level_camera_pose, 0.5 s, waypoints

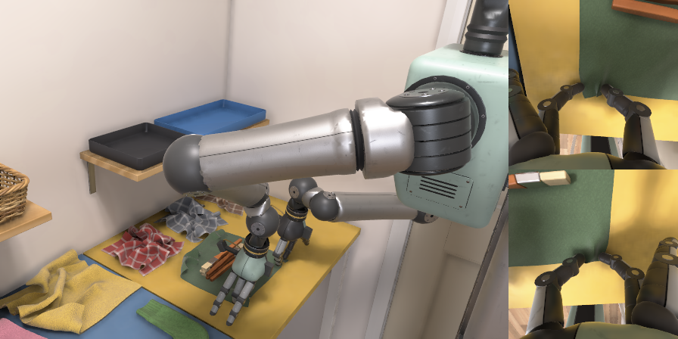R 142 730 1035, -12 99 7, 55 1 84, 20, tips 0 -22 145, 23 98 133, 0 15 147, -23 103 129. L 31 731 861, -12 99 8, 49 -1 87, 25, tips 0 21 145, 23 -102 129, 0 -21 147, -23 -102 129. Base. Camera 1549, 3 41 91, 100 -8 0
R536683509488599507555501584020t500500500i500500500m500500500r500500500 L508683465488599508549499587025t500500500i500500500m500500500r500500500 B500500500

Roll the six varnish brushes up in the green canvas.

R536683509488599508555500584002t500508499i500505495m500490500 L508683465487599508549499587009t500491500m500508500
